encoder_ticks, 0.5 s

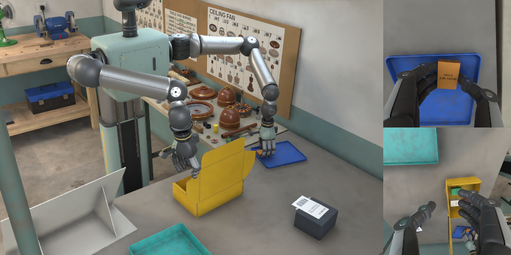R joints 109 20 -114 76 -69 29 -32, 618 -101 1050, -3 17 -98, -100 0 3, 44, tips 0 -32 145, 23 30 146, 0 30 147, -23 30 146. L joints 89 69 -121 93 -58 -2 89, 454 477 823, 0 -1 -100, -91 41 -1, 35, tips 0 28 145, 23 -25 147, 0 -25 147, -23 -25 147. Torso joints 787. Base. Camera 1515 -747 1834, -70 52 -48, 59 80 0
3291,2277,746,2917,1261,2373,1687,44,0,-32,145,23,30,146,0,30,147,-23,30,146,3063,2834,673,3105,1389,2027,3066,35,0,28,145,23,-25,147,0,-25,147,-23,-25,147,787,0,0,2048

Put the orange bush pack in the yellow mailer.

3290,2277,746,2916,1262,2373,1685,44,0,-32,145,23,30,146,0,30,147,-23,30,146,3146,2867,726,3196,1258,2029,3081,20,0,13,141,23,-16,145,0,-17,145,-23,-16,145,787,0,0,2048
